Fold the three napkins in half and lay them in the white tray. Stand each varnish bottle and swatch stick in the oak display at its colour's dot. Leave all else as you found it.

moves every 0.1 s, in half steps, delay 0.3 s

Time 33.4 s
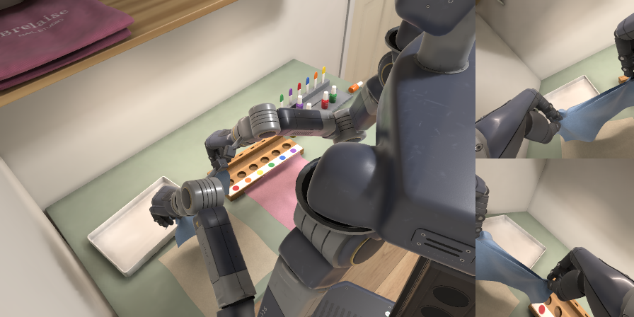C545 R470682424484599501417486554000t514538624i521550625m502546625r488547622l472549609e562670444 L446682384494599515584513447000t513459622i522451625m505448626r488453622l472451609e491665292

R458500507503508505500 L448498512503506505500
R456500507503506505500 L448498512503506505500
R456500507503506507500 L450498512503506505500
R458500507503506507500 L450500512503506507500
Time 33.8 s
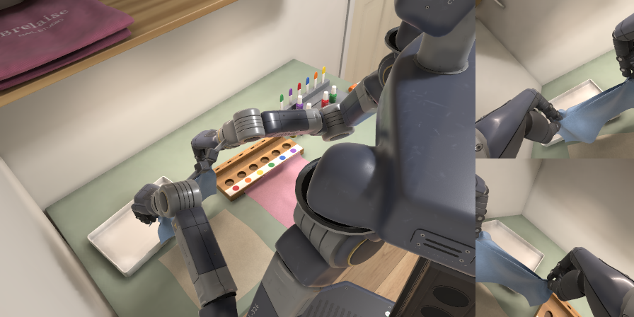C545 R460682426481598504420482558000t514538624i521549625m502546625r488547622l472549609e555667445 L435682387492598518580517443000t513459622i522451625m505448626r488453622l472451609e486661292

R458500507503504505500 L451500510503506507500e476478505
R457502509503504505500 L450500512505504505500e474478507
R459504510503504505500 L450502512505504505500
R459504510503504505500 L450504512503504505500
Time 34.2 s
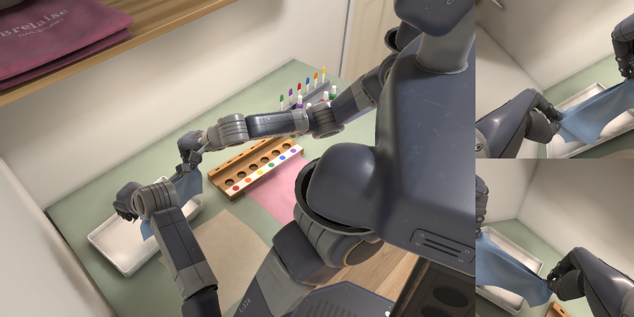C545 R450682428478597507424478561000t514538624i521549625m502546625r488547622l472549609e548663444 L423682390490598519577520440000t513459622i522452625m505448626r488453622l472451609e480658294

R459504510503502505500e472478498 L450502512503502505500
R459506510503502505500 L450504512505502505500
R459508512503500505500 L450506512505502505500
R459508512503500505500 L451508510505500507500
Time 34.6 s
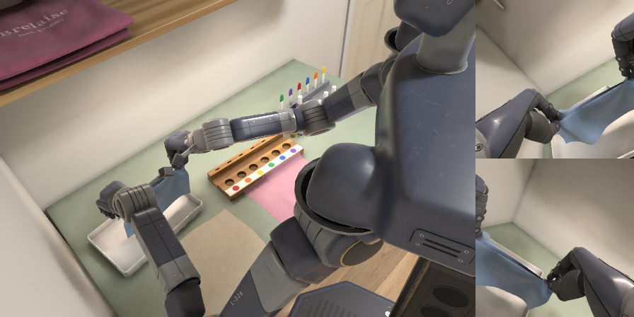C545 R440683429475596510426475563000t514538624i521549625m502546625r488546622l472549609e541660443 L412683392487597522574524437000t513459622i522452625m505448626r488453622l472451609e475653296

R461508512505500505500 L451508510505500507500
R460508514505500505500 L451508510503500505500
R460508514503500505500 L453508510503500505500
R467506513503502505500 L457508509505500505500e480482524
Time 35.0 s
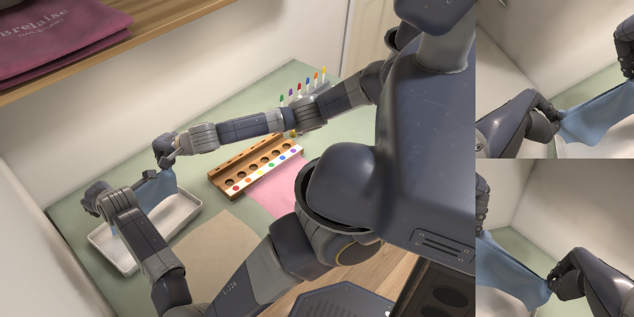C545 R430685431473595512427471562000t514538624i521549625m502546625r488546622l472549609e535655442 L401685395484596525573528437000t513459622i522452625m505448626r488453622l472451609e471650300

R473506511 L464506507
R480504508502500502500 L472502504501498504500
R488502508502500502500 L481500502501498504500
hold
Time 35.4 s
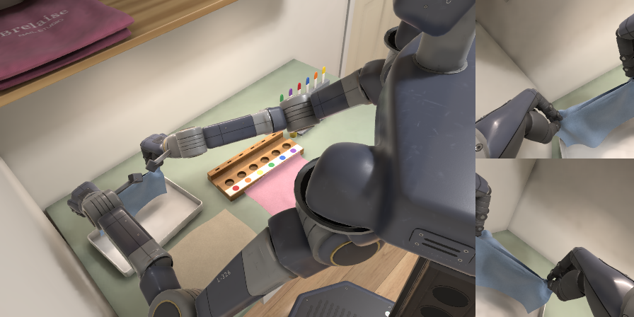C545 R421687434470594515429467562000t514538624i521549625m502546625r488547622l472549609e530652439 L390687398482594528571532438000t513459622i522452625m505448626r488453622l472451609e467647306

R503500505m503492495 L498498498
hold
hold
L500498498
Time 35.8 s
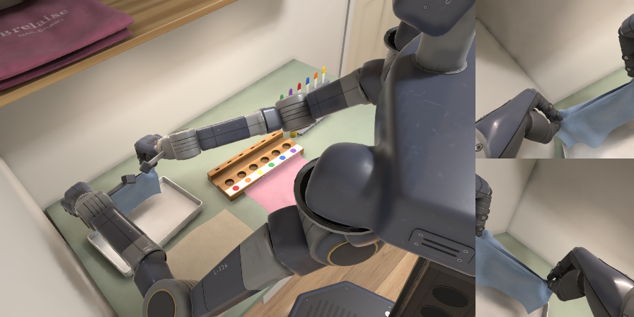C545 R417688434468594515429466561000t514538624i521549625m502546625r488547622l472549609e527650437 L386688399480594529571534439000t513459622i522452625m505448626r488453622l472451609e465646308

hold
hold
hold
hold
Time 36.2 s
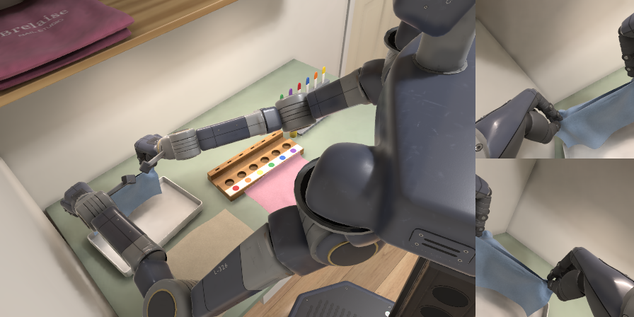C545 R417688434468594515429466561000t514538624i521549625m502546625r488547622l472549609e527650437 L386688399480594529571534439000t513459622i522452625m505448626r488453622l472451609e466646308

hold
hold
hold
hold
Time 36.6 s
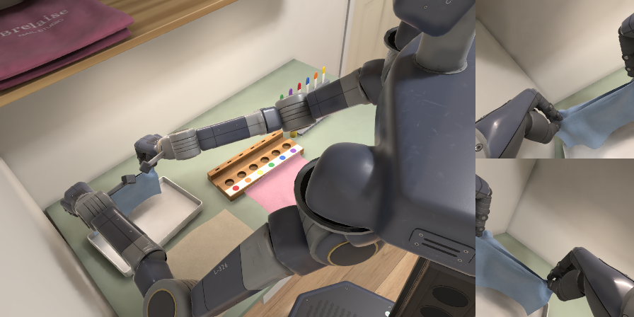C545 R417688434468594515429466562000t514538624i521549625m502546625r488547622l472549609e527650437 L386688399480594529571534439000t513459622i522452625m505448626r488453622l472451609e466646308

hold
hold
hold
hold
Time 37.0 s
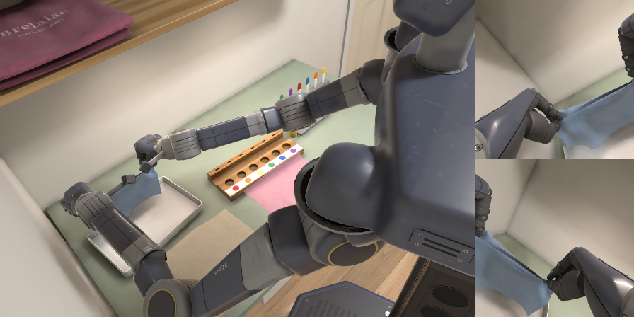C545 R417688434468594515429466562000t514538624i521549625m503546625r488547622l472549609e527650437 L386688399480594529571534439000t513459622i522452625m505448626r488453622l472451609e466646308

hold
hold
hold
hold
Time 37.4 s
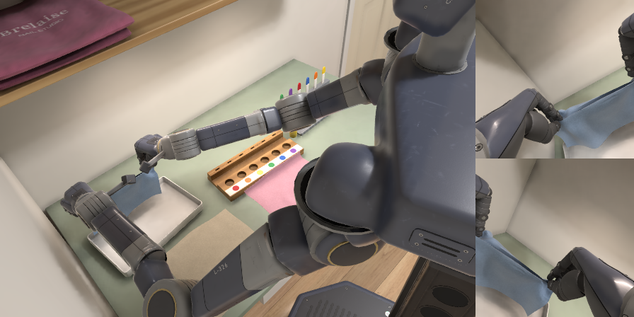C545 R417688434468594515429466562000t514538624i521549625m503546625r488547622l472549609e527650437 L386688399480594529571534439000t513459622i522452625m505448626r488453622l472451609e465646309

hold
hold
hold
hold
hold
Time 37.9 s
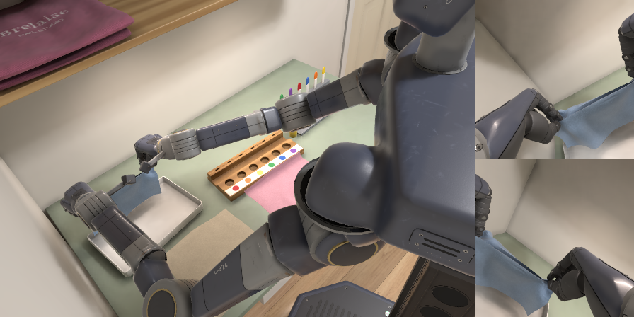C545 R417688434468594515429466562000t514538624i521549625m503546625r488547622l472549609e527650437 L386688399480594529571534439000t513459622i522452625m505448626r488453622l472451609e465646309

hold
hold
hold
hold
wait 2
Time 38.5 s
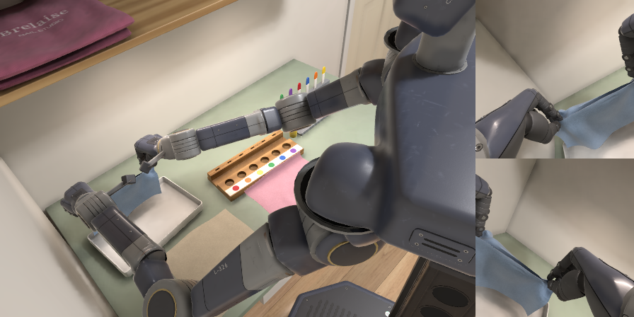C545 R417688434468594515429466562000t514538624i521549625m503546625r488547622l472549609e527650437 L386688399480594529571534439000t513459622i522452625m505448626r488453622l472451609e465646308

hold
hold
hold
hold
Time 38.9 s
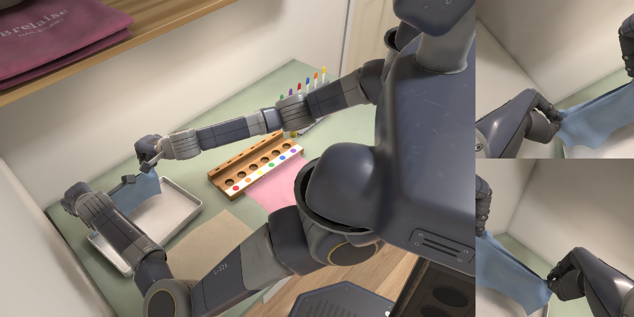C545 R417688434468594515429466562000t514538624i521549625m503546625r488547622l472549609e527650437 L386688399480594529571534439000t513459622i522452625m505448626r488453622l472451609e466646308

hold
hold
hold
hold
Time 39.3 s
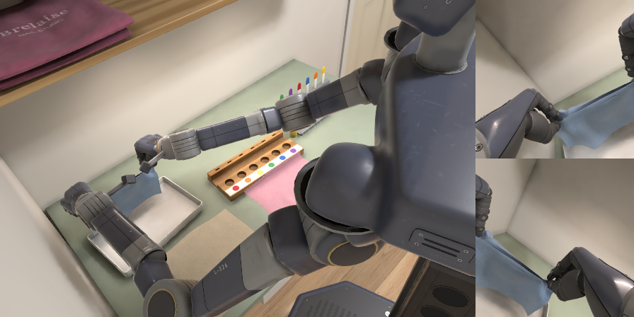C545 R417688434468594515429466562000t514538624i521549625m503546625r488547622l472549609e527650437 L386688399480594529571534439000t513459622i522452625m505448626r488453622l472451609e466646308

hold
hold
hold
hold
